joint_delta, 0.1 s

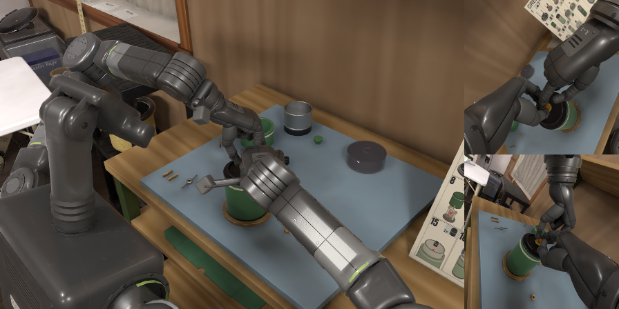R joints 126 57 -85 136 -99 49 -136, 409 -53 141, 23 29 -93, 60 71 37, 0, tips 33 78 95, 29 112 121, 5 40 64, -10 38 59, -22 37 54. L joints 135 30 -86 113 93 -76 58, 437 2 163, 0 0 -100, -86 52 0, 9, tips 15 -33 124, 24 -56 126, 6 -58 125, -10 -43 56, -22 -42 51. Torso joints 149. Base. Camera -84 -587 745, 52 62 -59, 74 -67 -6

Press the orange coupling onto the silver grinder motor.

R497499497501496501501500t501500500i500497501m500500500r500499500l500500500 L499500499501499501500491t501486496i498507498m500506498r500500500l500500500 B500500500
